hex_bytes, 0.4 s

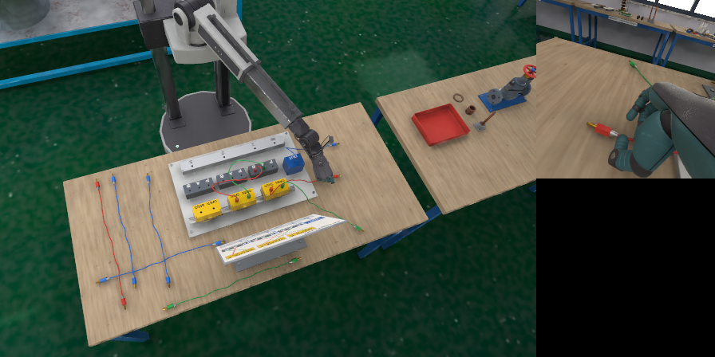R 421 1449 725, 43 90 7, 25 -4 -97, 9, tips 18 28 104, 18 68 105, 6 36 87, -9 31 79, -18 32 70. Base. Camera 2276, 8 90 43, 100 -9 0

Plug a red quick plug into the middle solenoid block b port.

8597F385D8198017CEE5A800800800800800800800800800800800800800800800800800800
